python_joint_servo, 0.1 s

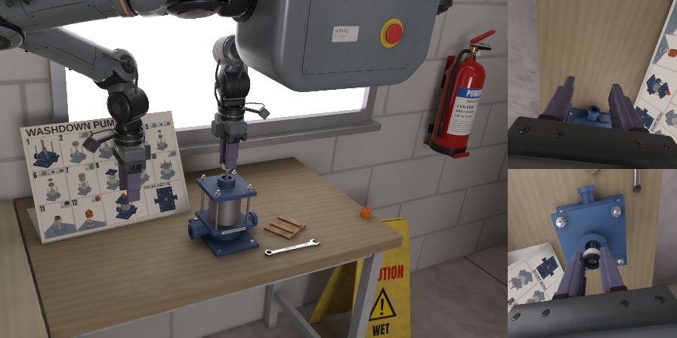R joints 75 9 -110 97 -70 -17 88, 354 -3 1004, 0 0 -100, -100 0 0, 23. L joints 67 57 -107 118 -62 -27 56, 313 269 987, 0 0 -100, 100 0 0, 50. Torso joints 644. Base. Camera -747 577 1570, 78 -47 -42, -48 -87 9
right.servo_j([1.316, 0.152, -1.920, 1.695, -1.216, -0.296, 1.533])
right.gripper.move(0.023)
left.servo_j([1.173, 0.999, -1.869, 2.060, -1.085, -0.476, 0.973])
left.gripper.move(0.050)
torso.move(0.644)
base.move(0.000, 0.000, 0.000)

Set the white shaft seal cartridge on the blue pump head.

right.servo_j([1.296, 0.146, -1.934, 1.667, -1.195, -0.308, 1.510])
right.gripper.move(0.021)
